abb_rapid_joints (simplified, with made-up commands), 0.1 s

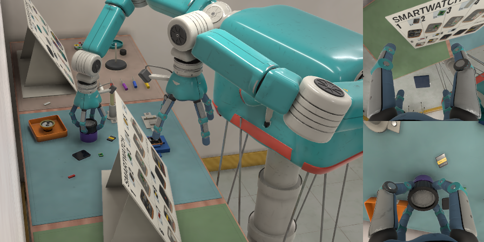R joints 48 94 -83 106 88 -52 -19, 332 -517 49, 1 0 -100, 74 67 1, 48, tips 0 -32 122, 31 0 122, 0 30 121, -31 0 122. L joints 100 34 -63 91 -75 102 -10, 415 50 365, 0 0 -100, 0 -100 0, 126, tips 0 73 123, 73 0 123, 0 -73 123, -73 0 123. Torso joints 529. Base. Camera 1090 857 991, -55 -66 -51, -79 61 5
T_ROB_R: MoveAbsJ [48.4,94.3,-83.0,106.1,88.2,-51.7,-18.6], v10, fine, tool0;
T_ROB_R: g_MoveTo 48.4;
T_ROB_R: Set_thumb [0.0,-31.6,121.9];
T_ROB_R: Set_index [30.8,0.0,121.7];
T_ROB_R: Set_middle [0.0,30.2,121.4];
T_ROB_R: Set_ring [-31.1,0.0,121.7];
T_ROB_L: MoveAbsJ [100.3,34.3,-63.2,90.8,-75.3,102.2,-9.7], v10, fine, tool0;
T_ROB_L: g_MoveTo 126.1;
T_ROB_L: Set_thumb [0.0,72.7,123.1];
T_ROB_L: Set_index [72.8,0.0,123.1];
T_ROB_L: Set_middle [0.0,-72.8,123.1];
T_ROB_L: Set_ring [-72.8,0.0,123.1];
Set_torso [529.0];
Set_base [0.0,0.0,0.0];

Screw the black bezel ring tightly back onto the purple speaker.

T_ROB_R: MoveAbsJ [46.5,93.4,-82.4,105.2,87.8,-50.7,8.6], v80, fine, tool0;
T_ROB_R: g_MoveTo 34.0;
T_ROB_R: Set_thumb [0.0,-8.6,112.0];
T_ROB_R: Set_index [-2.2,0.0,105.7];
T_ROB_R: Set_middle [0.0,-1.8,105.4];
T_ROB_R: Set_ring [1.9,0.0,105.8];
T_ROB_L: MoveAbsJ [100.5,33.9,-63.3,90.2,-75.3,102.3,-9.9], v30, fine, tool0;
Set_base [-0.2,0.0,0.0];
